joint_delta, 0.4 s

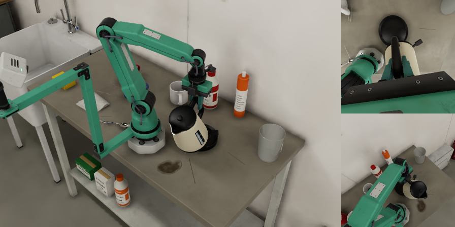R joints -30 -24 132 72 109, 192 111 1189, 0 0 -100, 98 19 0, 21. Camera 939 -808 2152, -53 55 -65, 73 68 -2

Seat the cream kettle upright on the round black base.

R474485507508511479
